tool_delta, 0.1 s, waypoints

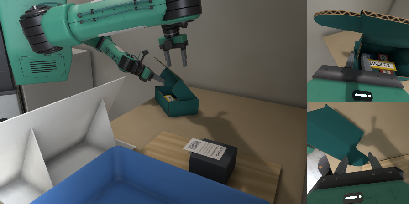R 101 258 1064, 21 98 5, 84 -15 -52, 64. L 45 396 1276, 85 47 24, 26 2 -97, 22. Base. Camera 511, 0 38 93, 100 0 0

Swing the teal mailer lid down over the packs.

R500500500500500500501 L507500480500499499500
